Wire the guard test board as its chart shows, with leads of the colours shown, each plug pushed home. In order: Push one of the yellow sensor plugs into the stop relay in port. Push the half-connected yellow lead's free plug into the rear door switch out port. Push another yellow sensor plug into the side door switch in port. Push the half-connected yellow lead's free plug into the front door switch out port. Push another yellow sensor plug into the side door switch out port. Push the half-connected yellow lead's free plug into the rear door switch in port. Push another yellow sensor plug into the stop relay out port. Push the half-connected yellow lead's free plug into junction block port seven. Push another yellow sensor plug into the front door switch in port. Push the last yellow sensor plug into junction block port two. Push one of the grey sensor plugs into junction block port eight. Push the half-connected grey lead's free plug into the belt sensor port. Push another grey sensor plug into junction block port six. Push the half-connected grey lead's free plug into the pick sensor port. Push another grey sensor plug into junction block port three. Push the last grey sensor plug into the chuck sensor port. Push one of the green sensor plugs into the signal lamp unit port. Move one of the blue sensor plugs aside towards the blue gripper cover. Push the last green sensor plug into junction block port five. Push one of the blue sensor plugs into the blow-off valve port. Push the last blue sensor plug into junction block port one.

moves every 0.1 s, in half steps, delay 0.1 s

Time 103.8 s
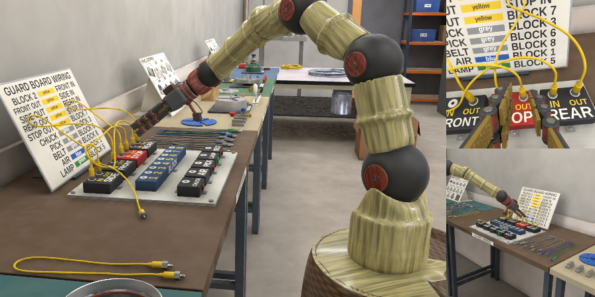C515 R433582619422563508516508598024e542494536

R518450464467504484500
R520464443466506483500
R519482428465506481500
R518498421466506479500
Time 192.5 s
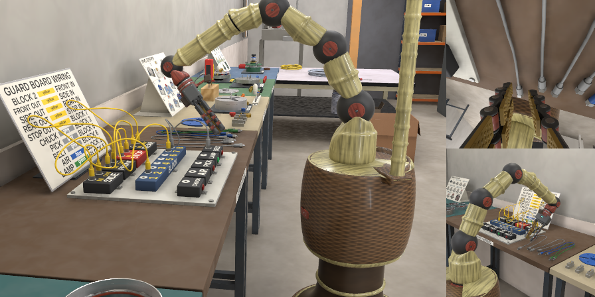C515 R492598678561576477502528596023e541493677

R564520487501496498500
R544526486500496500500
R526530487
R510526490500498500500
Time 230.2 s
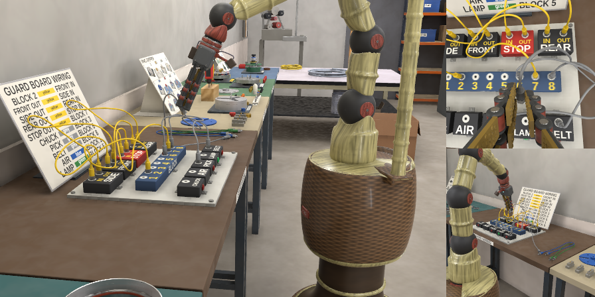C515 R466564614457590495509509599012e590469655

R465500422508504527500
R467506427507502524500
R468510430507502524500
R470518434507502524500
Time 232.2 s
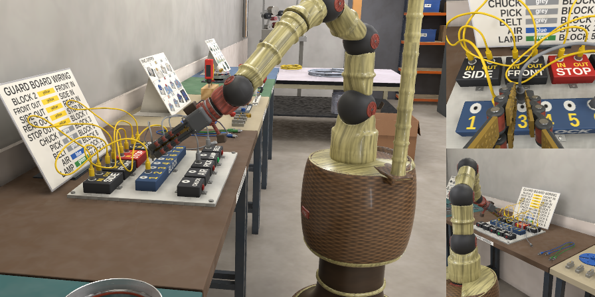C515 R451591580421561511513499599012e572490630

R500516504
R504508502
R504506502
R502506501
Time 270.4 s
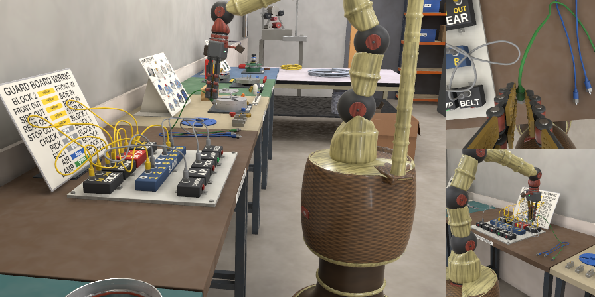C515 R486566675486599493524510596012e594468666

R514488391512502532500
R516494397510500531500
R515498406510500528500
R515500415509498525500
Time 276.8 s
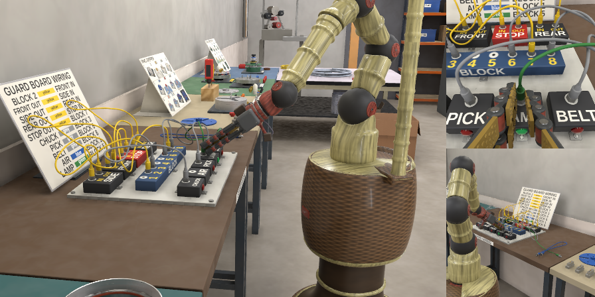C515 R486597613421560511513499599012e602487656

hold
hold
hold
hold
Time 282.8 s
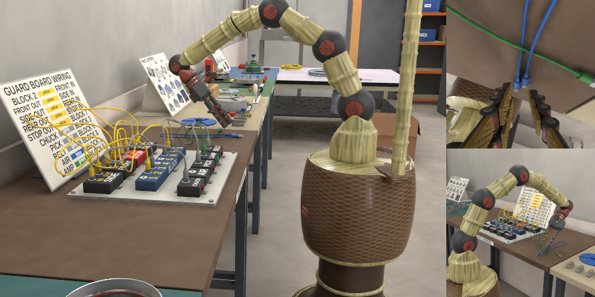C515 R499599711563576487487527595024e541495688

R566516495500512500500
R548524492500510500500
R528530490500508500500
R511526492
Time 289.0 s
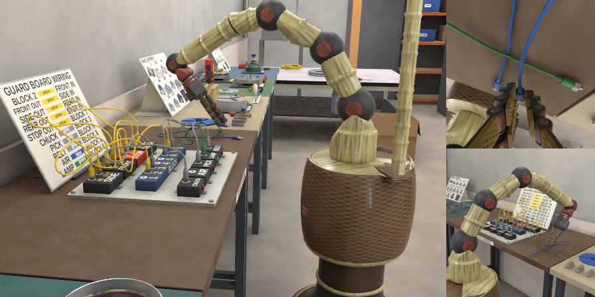C515 R490598716561579489482528594012e538498690

R398488524499460511500
R398494524501460510500
R398496524501460510500
R398496524502458508500
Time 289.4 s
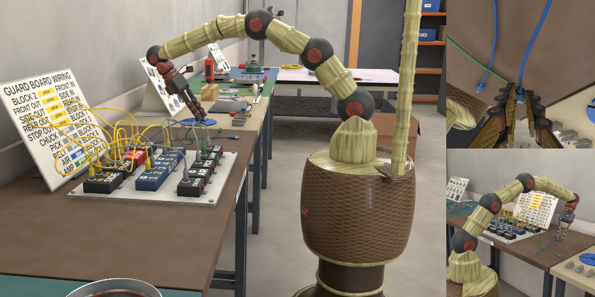C515 R469595721556583504455527585012e527507689

R398496524502458508500
R399498522502458505500
R409500521503462504500
R419504519504466502500
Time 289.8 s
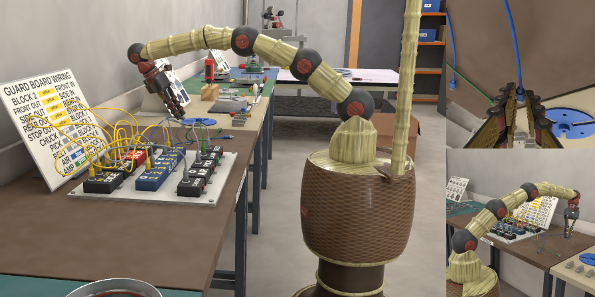C515 R447594726549585519432524569012e515522687

R437506515504472502500
R458512509504480502500e459618496
R477514505504484502500e465606497
R490512501502488501500e475590495
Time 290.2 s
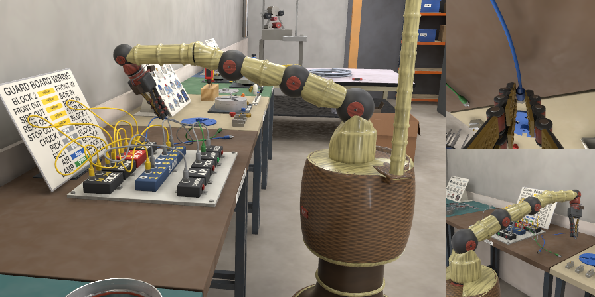C515 R433596730544585529419523554012e505543687

R500508500e488560498
Re495528497
hold
hold
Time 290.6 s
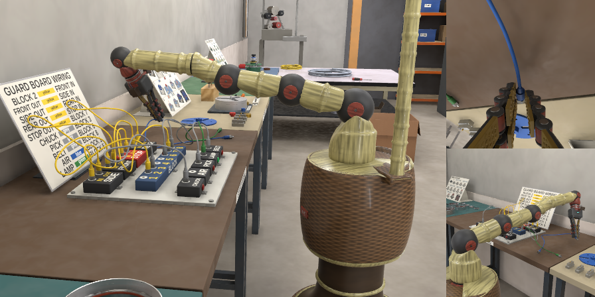C515 R429598731542585532416522550012e503553686

hold
hold
hold
R514508496500498500500e511454497
R519516494499496502500e522414494
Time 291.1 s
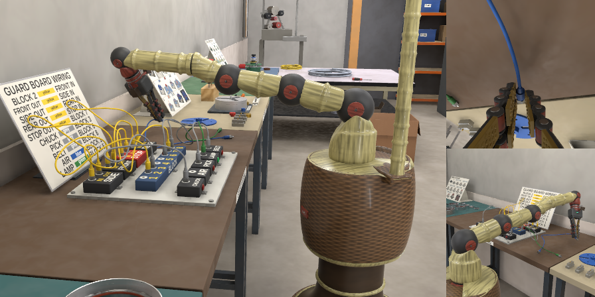C515 R429598731542585532416522550012e503553686

R523518495500496504500e524416493
R522522494499494506500e519448494
R518528496498494504500e514468499
R513522498498496504500
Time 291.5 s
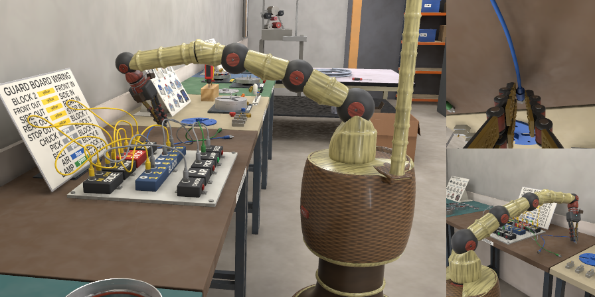C515 R433604730539586533414521547012e508535685

R507512499499498502511
R504502497
hold
hold
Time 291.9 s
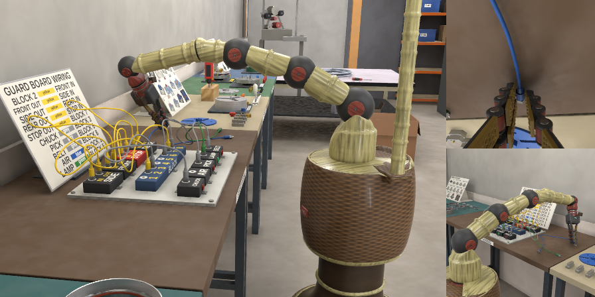C515 R434607730538586533414521546014e510531685

hold
hold
hold
R503486499
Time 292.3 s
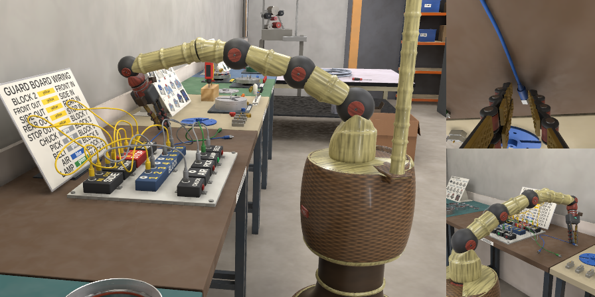C515 R434607730538586533414521546023e510531685

R505474498
R510458499
R515452497
R513464498
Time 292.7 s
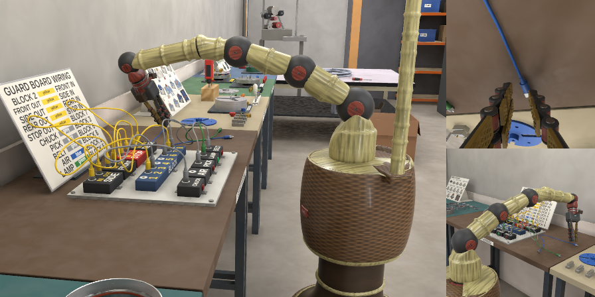C515 R435602730538586533414521546023e511529685

R508484498
hold
hold
R520490493503498499500
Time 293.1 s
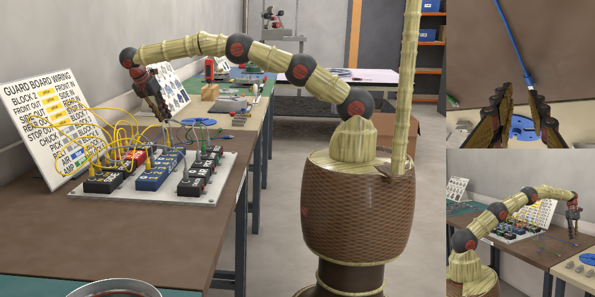C515 R435599730538586533414521546023e512526684

R542484486504496497500
R571474479505490496500
R589470476506486494500
R600466473507484495500
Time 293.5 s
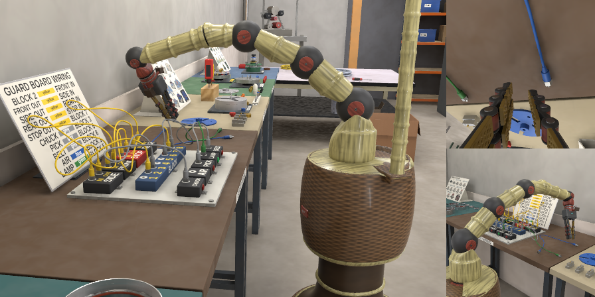C515 R445597727539584537412522542023e518515682

R604466473508484493500
R605468471508484490500
R603472470508486490500
R602490472508486490500
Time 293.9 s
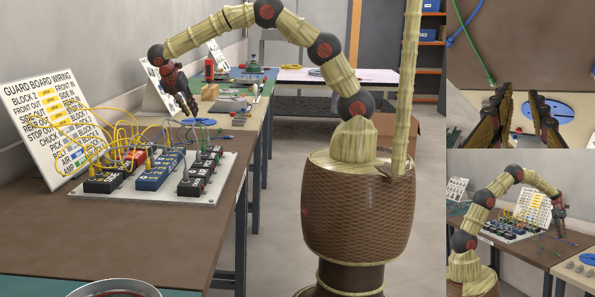C515 R466590722537580547408524532023e535495675

R600510473508486490500
R572532480505490491500
R541540488
R515530494
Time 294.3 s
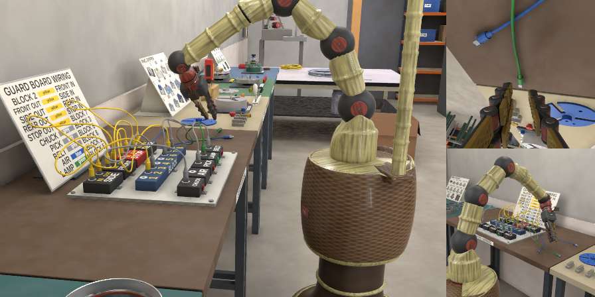C515 R483594717537576554407527525023e547486670

hold
hold
hold
hold
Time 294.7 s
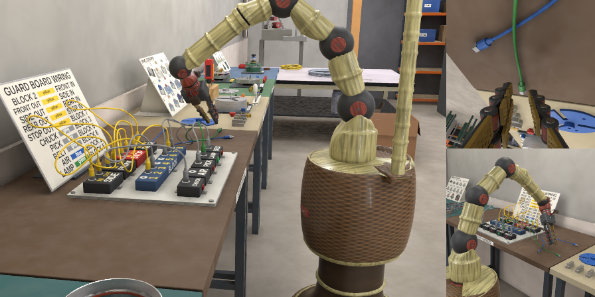C515 R484597717537576554407528526023e546487670

R506502510
R509506521
R515510535500498500500
R519512545
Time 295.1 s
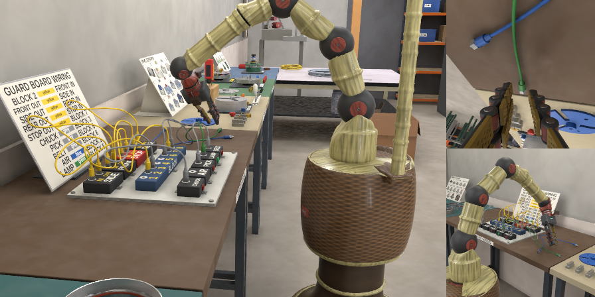C515 R485598720538576553407528526023e546487671

R522518547502496501500
R522524539
R519526524
R513524509500498500500
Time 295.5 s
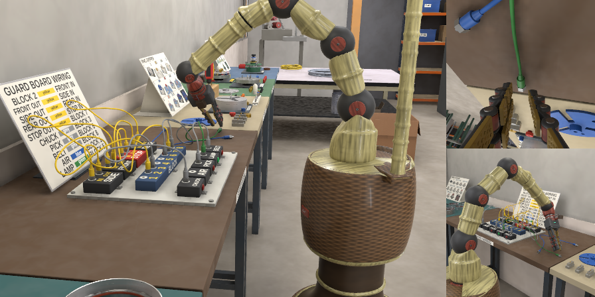C515 R489603729536576554407527524023e547487675

R510520499
R508516498
R506512497
R504510497
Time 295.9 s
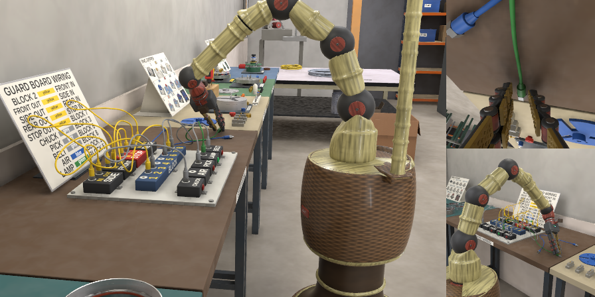C515 R490608729536576555407528523023e546489675

R503504499
hold
R503500499500500500477
hold
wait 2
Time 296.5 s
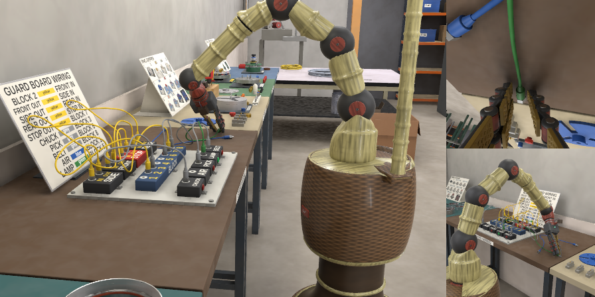C515 R490608729536576555407527523023e546489675

R505500498
hold
hold
hold
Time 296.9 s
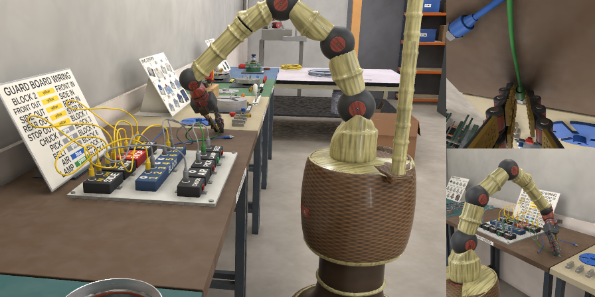C515 R491608729536576555407528523013e546489675

hold
hold
R498478495500500504500
R497452489500502509500
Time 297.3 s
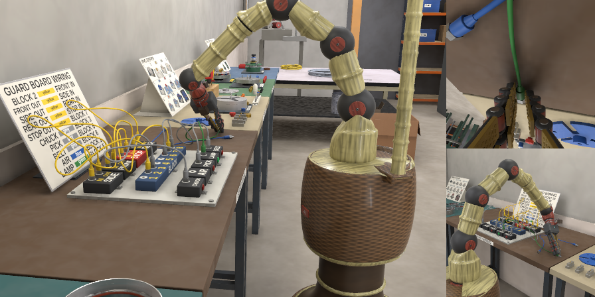C515 R491608729536575555407528523012e546489675

R497420480503508520500
R499404472502512529500
R495400463502514533500
R492406457501516535500
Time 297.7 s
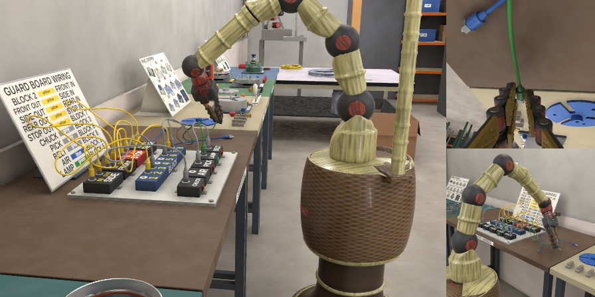C515 R490596726529579554405515527012e556481672

R489416450501518535500
R485422444499518536500
R484428434497516535500
R482436429496516537500
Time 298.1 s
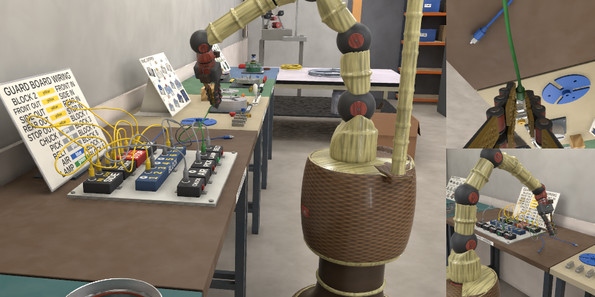C515 R487578716514584553408491538012e571473668

R479446422494516536500
R477456417492518535500
R476464414492518535500
R475472413491518534500
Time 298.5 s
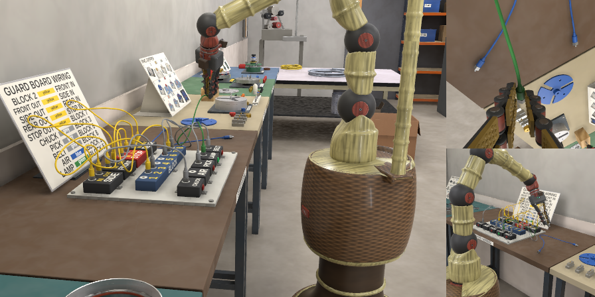C515 R482567700498587549418470549012e582469663

R477478412488518534500
R476482411488516534500
R476484411486516533500
R474486410484516533500
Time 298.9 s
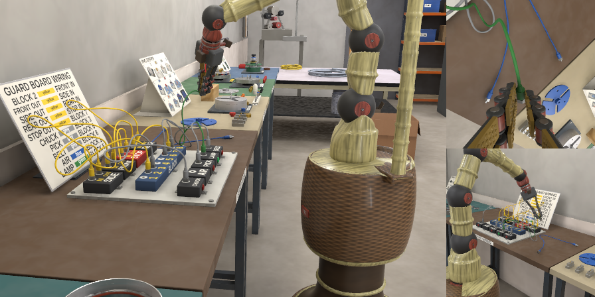C515 R477562682483587545435455561012e588468660

R474488410484518533500
R476490411483518532500
R474492410480516532500
R474492410480516532500
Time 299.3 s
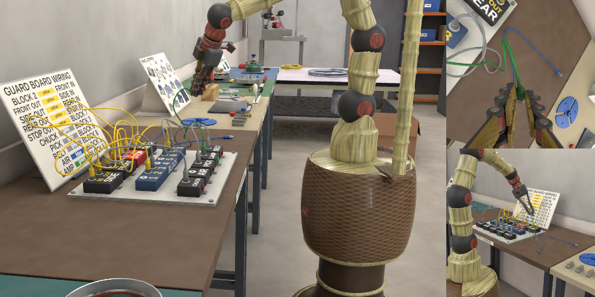C515 R472560663468586540455449573012e591468658

R476494411480516532500
R476496411478514531500
R475500413476514530500
R475500413476514528500
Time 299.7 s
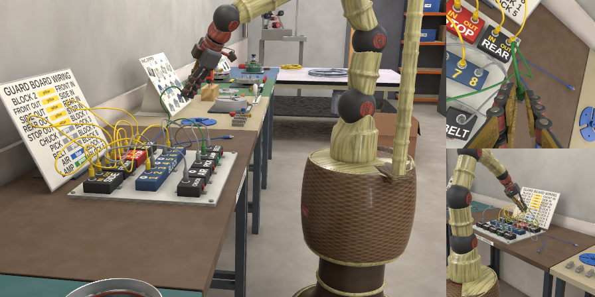C515 R466559644453582533475452584012e592468656

R474504415476512528500
R475506418476512528500
R477512421475512525500
R478516424476510523500
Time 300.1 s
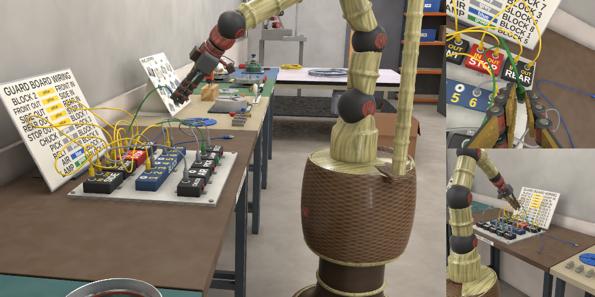C515 R461560626441576525493464593012e590470652

R480524432477508521500
R483530440477508521500
R484536450478508520500
R487544457479506518500
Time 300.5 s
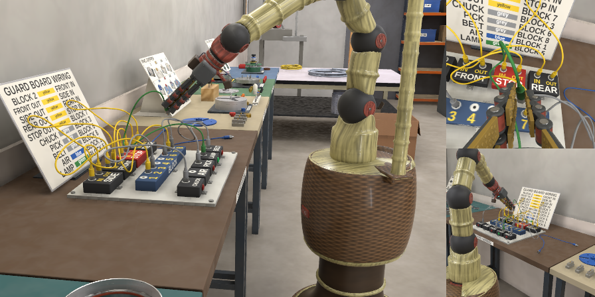C515 R456565611431570518504479598012e587474648

R491550467480506516500
R494554478481504514500
R496560486482504513500
R499566493484504512500
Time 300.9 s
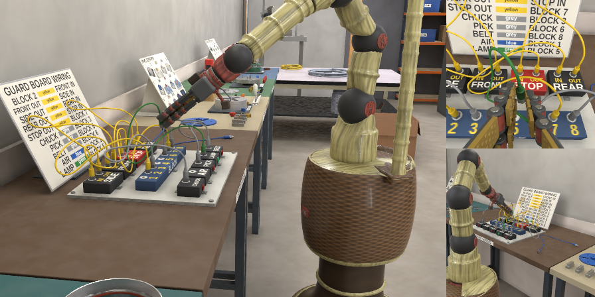C515 R454575603424564512511494599012e584480645

R501564498491502509500
R501556503495500504500
R500532504
R501510503
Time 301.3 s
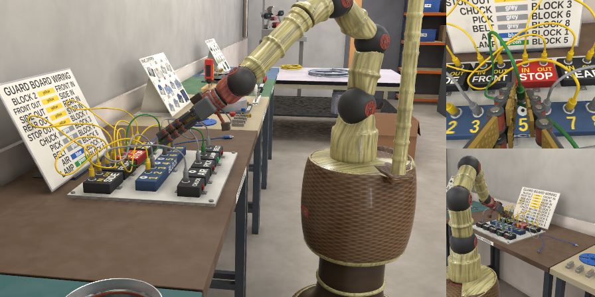C515 R454588602421560509513502599012e582487644

hold
hold
hold
hold
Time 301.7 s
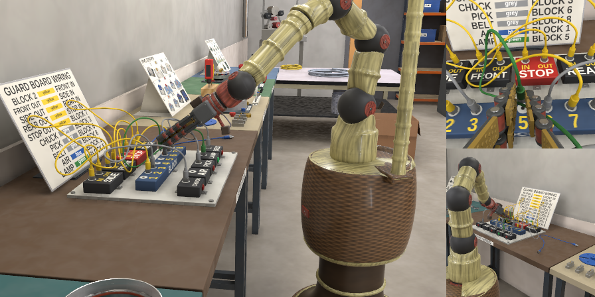C515 R454590602421560509513502599012e581488643

R502498505
R501498507
hold
hold
hold
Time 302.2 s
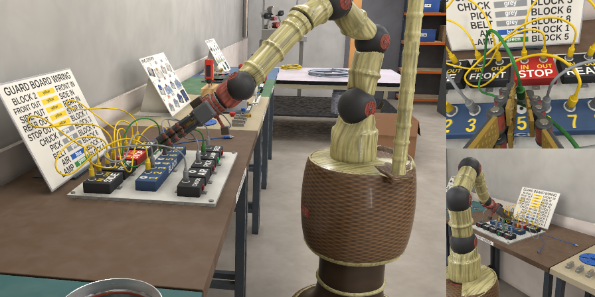C515 R454590602421560509513502599012e581488644

R504508502499500502500
R504518502
R504520502
R502512501
R502508501
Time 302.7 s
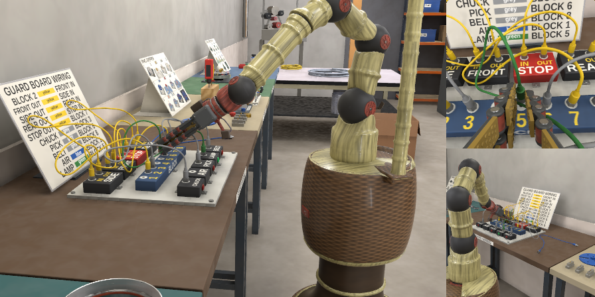C515 R454593602420560509513503599012e581490643

R504508502
R503510504
R503508504
R503504504
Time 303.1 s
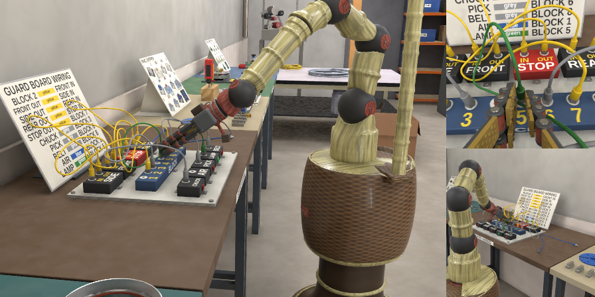C515 R454596602420560509513503599013e580491643

hold
hold
hold
R503510504
R504518502
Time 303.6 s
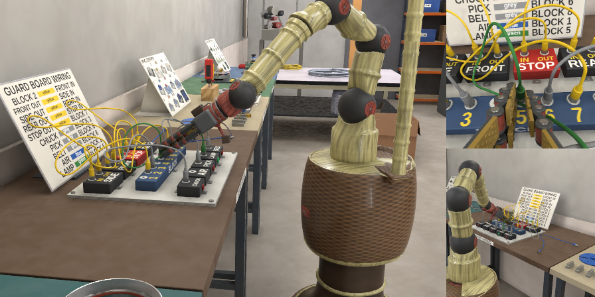C515 R454596602420559509513503599012e580492643

R504524502
R504526502499500497500
hold
hold
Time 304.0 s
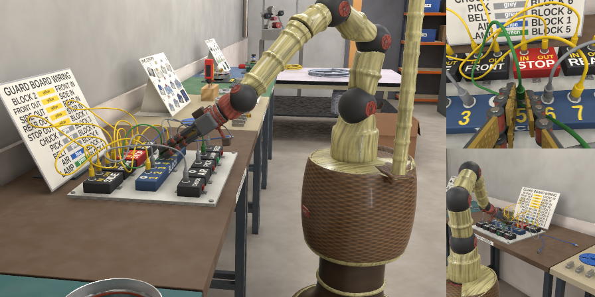C515 R454598602420559509513503599012e579494642

R503508504
R501502503
R501496503
R501492503
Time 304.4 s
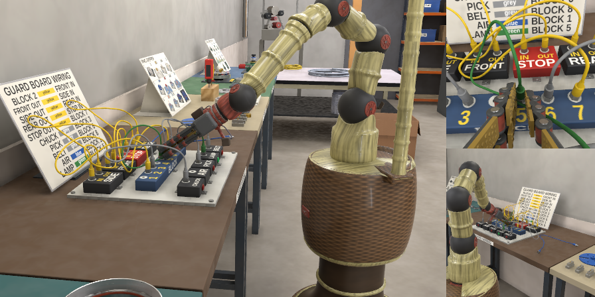C515 R454598602420560509513503599012e579493642

hold
R501492503
hold
hold
R501492503499500502511
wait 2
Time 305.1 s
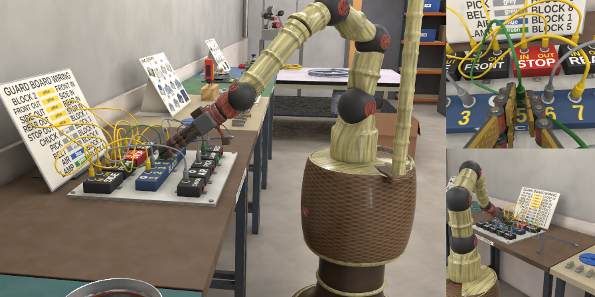C515 R454598602421560508513503599012e580492642

hold
hold
hold
hold
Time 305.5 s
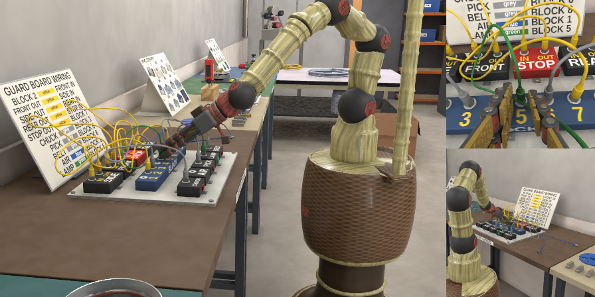C515 R454597602420560508513504599023e580492643

hold
R508492502
R517484502
R527470501
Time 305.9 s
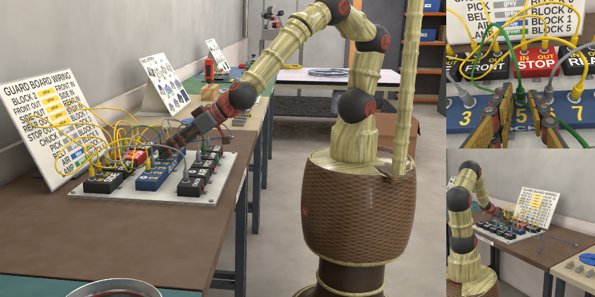C515 R455597602420560508513503599023e580492643

R537454500
R538438498500500496500
R530428498502502488500
R518426501503504481500
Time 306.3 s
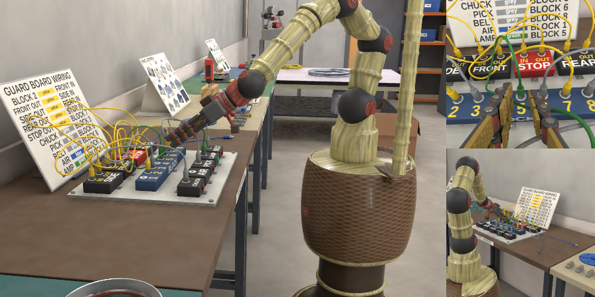C515 R462587602421561508513503599023e587487646

R509432500503506479500
R505438503502506476500
R506440510502504476500
R510444524500504475500
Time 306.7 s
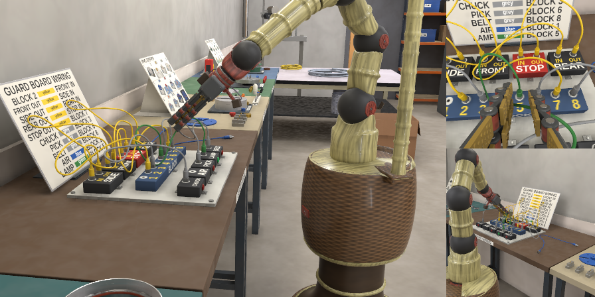C515 R463574601431572512516499599023e588477647

R514450542500504475500
R515462561499502472500
R516478575499502468500
R517494585499502465500
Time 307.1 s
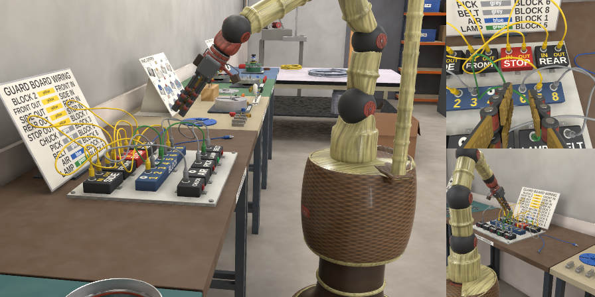C515 R466565610446583513517496598023e589472650

R516508591497500464500
R515516597495498463500
R517518603493496462500
R517520605493494459500
